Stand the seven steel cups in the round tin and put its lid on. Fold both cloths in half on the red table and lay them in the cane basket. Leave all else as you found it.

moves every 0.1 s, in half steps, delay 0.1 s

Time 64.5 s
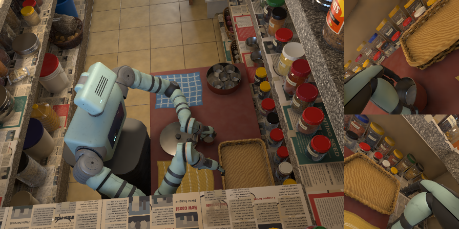C558 R507809364500600500598500478081t513490603i518589604m503590605e443809326 L508856428500600500405500470037t513494605i513426606m505464560e461830490

L499412521500494500500e509492487
L503424545500484500500m500500497e511484510
L507458577500474500500e519456557
L509484599502468500500e520430594
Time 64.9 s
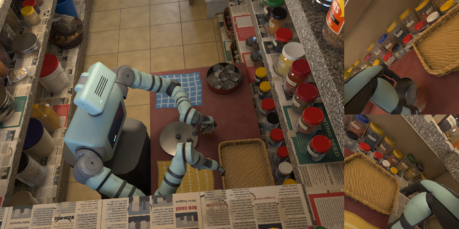C558 R507809364500600500598500478081t513490603i518589604m503590605e443809326 L509841435500600499407499462037t513495605i513426606m505463556e464827490

L509494607502466500500m500500498e513418600
L509496607500466500500e501418593
L510498605500466502500e492420583
L510496603500466502500m500499498e487420571
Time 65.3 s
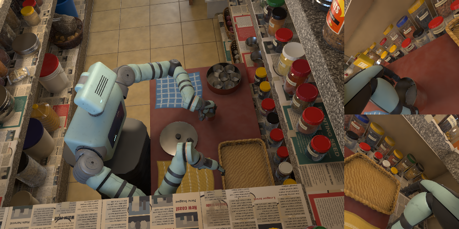C558 R507809364500600500598500478081t513490603i518589604m503590605e443809326 L512840458501600499420500440037t513495605i513426606m505463554e466811511

L509496605500466500500e479434563
L510496605500466500500
L510496605500466500500
L510496605500466500500
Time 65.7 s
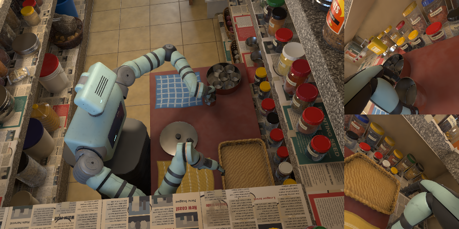C558 R507809364500600500598500478081t513490603i518589604m503590605e443809326 L515840481500600499438499421037t513495605i513426606m505462553e461796526

L510498605502466500500
L510498603502466501500
L508498601500466502500e476488521
L510496603500466500500e478492518
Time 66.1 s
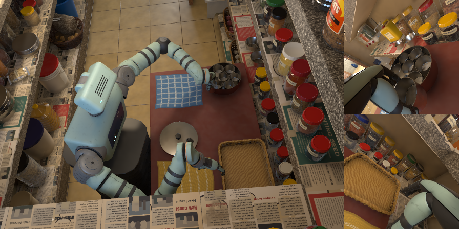C558 R507809364500600500598500478081t513490603i518589604m503590605e443809326 L517840505500600499461499408037t513495605i513426606m505462553e454791534

L510496603502466500500
L506502589502470500500
L505510567501478498500
L502512539501488498500t502490499i500509500
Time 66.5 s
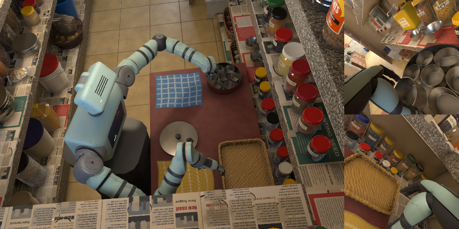C558 R507809365500600500598500478081t513490603i518589604m503590605e443809326 L520842526500600499483499401037t513495605i513426606m505462553e450788538

L500504515502496500500
hold
hold
hold
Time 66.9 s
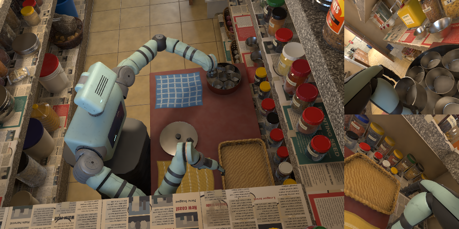C558 R507809364500600500598500478081t513490603i518589604m503590605e443809326 L520843529500600499487499401037t514494604i513426606m505462553e449789538

hold
L497496497
L497496495t499490500
hold
hold
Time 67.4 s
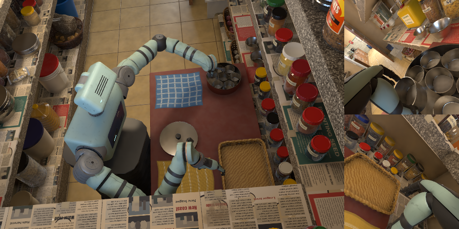C558 R507809364500600500598500478081t513490603i518589604m503590605e443809326 L520843529500600499487499401037t514494604i513426606m505462553e449789538

hold
L496514501
L496532501502500500500
L496544501
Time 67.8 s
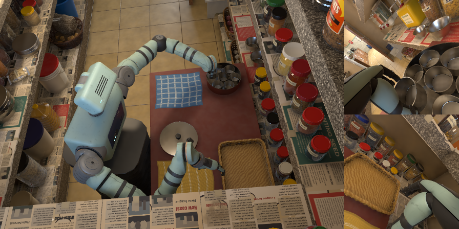C558 R507809364500600500598500478081t513490603i518589604m503590605e443809326 L520846529500600499487499401037t513494605i513426606m505462553e449790538

L498546500
L498542499
L498532499
L498516499
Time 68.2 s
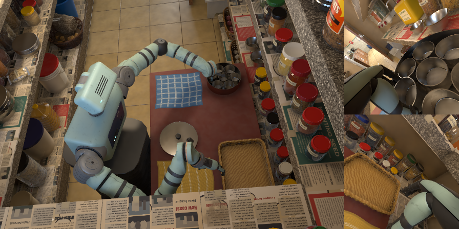C558 R507809364500600500598500478081t513490603i518589604m503590605e443809326 L520856529500600500487500401037t513494605i513426606m505462553e450795536

L498502499
hold
hold
Lt500493500i500507500
Lt500498500i500502500
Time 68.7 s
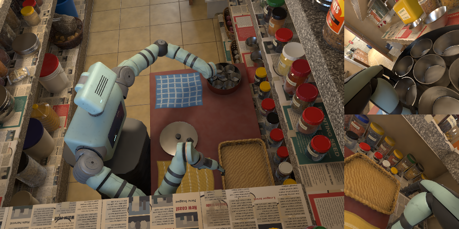C558 R507809364500600500598500478081t513490603i518589604m503590605e443809326 L520858529500600500487500401037t513495605i513426606m505462553e450797536

Lt500501500i500499500
Lt500501500i500499500
Lt500502500i500498500
Lt500502500i500498500
Lt500504500i500496500
Lt500505500i500497500m500501502
Lm500500505
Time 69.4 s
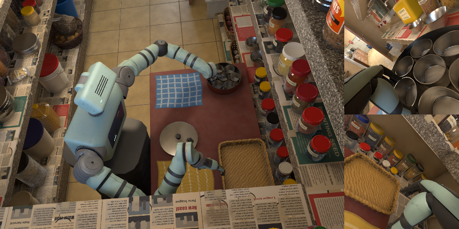C558 R507809364500600500598500478081t513490603i518589604m503590605e443809326 L520858529500600500487500401042t513498604i512423606m505462553e450797536

Lt500502500m500500506
L498490499i500499500m500500505
L497464497m500500505
L495438495500502500500
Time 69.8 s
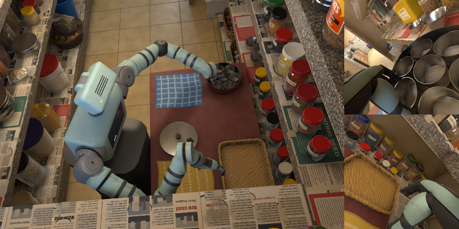C558 R507809364500600500598500478081t513490603i518589604m503590605e443809326 L520857529500600500487500401047t513502604i512421606m505463558e450797536

L488430485500514500500m500500503
L482440470500526500500
L477464460500534500500
L474486457500536502500
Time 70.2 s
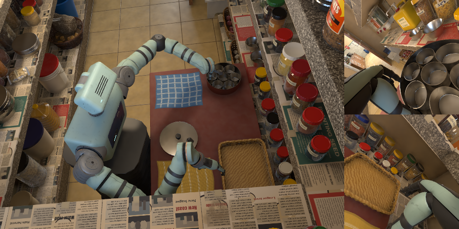C558 R507809364500600500598500478081t513490603i518589604m503590605e443809326 L518845526501600500477500403047t513502604i512420606m505463562e447789539

L474496455500538502500
L476498455498538500500
L476496457498538500500
L474496455500538500500
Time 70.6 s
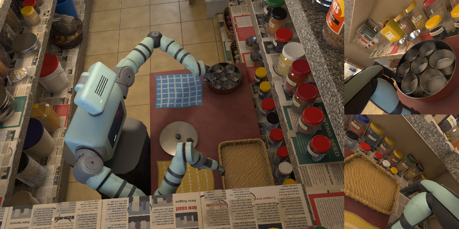C558 R507809364500600500598500478081t513490603i518589604m503590605e443809326 L513844516500600500450500413047t513502604i512420606m505463562e443786542

L474496455500538500500
L474496455500538500500
L474496457498538500500
L476498457498538500500
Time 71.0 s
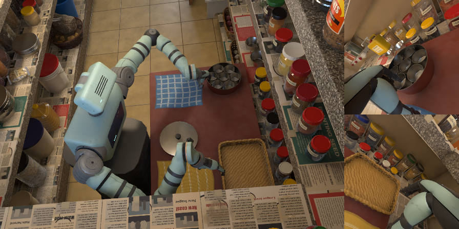C558 R507809364500600500598500478081t513490603i518589604m503590605e443809326 L508843507500600501427501432047t513502604i512420606m505463562e440784544

L476498455500538500500
L474496455500538500500
L474496457498538500500
L474496457498538500500
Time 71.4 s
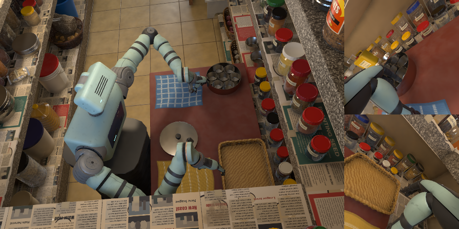C558 R507809364500600500598500478081t513490603i518589604m503590605e443809326 L503844497500600500411501455047t513502604i512420606m505463562e437782545

L474496455500538500500
L476496455500538500500
L476498457500538500500
L474498457498538500500
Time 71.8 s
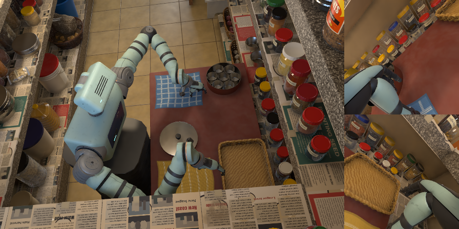C558 R507809364500600500598500478081t513490603i518589604m503590605e443809326 L498843488500600500401500483047t513502604i512420606m505463562e436781546

L474496455498538500500
L476496455500538500500
L476496455500538500500
L474496457498538500500
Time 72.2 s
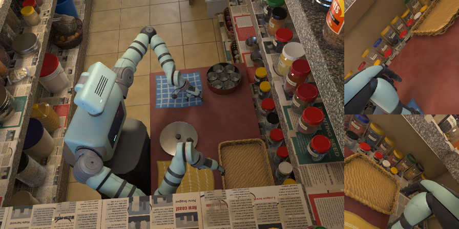C558 R507809364500600500598500478081t513490603i518589604m503590605e443809326 L493844478500600500401500512047t513502604i512420606m505463562e436781546

L474496457498538500500
L474498455500538500500
L476498455500540500500
L476496457500538500500
